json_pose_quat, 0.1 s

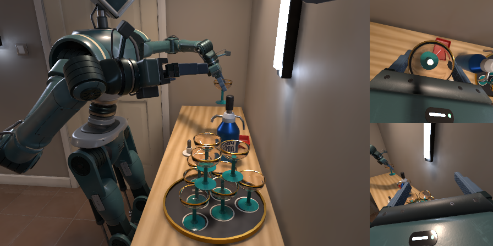R 418 -396 480, 68 73 -7, 71 -64 28, 110. L 468 320 281, 47 5 -88, 7 -100 -2, 91. Base. Camera 531 -945 588, -19 91 -37, 98 20 -1
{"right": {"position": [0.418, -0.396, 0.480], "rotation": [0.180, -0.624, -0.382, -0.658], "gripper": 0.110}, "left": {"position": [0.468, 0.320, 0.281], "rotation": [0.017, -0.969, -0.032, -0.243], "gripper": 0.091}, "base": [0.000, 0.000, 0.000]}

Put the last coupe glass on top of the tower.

{"left": {"position": [0.462, 0.266, 0.297], "rotation": [0.002, -0.969, 0.014, -0.246], "gripper": 0.085}}
